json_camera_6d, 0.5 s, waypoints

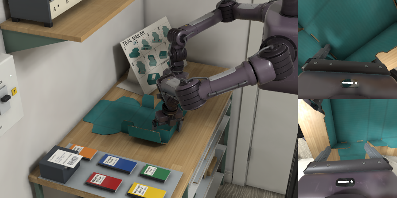R 115 -15 2098, -6 90 44, -93 -21 31, 110. L 78 147 2011, -8 76 65, 92 -19 34, 110. Base. Camera 1199, -1 -85 -53
{"right": {"position": [0.115, -0.015, 2.098], "rotation": [-0.372, 0.389, -0.843, -0.926, -0.214, 0.310], "gripper": 0.110}, "left": {"position": [0.078, 0.147, 2.011], "rotation": [-0.379, -0.623, 0.684, 0.922, -0.192, 0.336], "gripper": 0.110}, "base": [0.000, 0.000, 0.000]}

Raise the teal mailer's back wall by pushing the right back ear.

{"right": {"position": [0.021, -0.029, 2.150], "rotation": [-0.374, 0.482, -0.792, -0.925, -0.256, 0.282], "gripper": 0.110}, "left": {"position": [0.080, 0.157, 2.017], "rotation": [-0.379, -0.624, 0.683, 0.924, -0.213, 0.319], "gripper": 0.110}, "base": [0.000, 0.000, 0.000]}
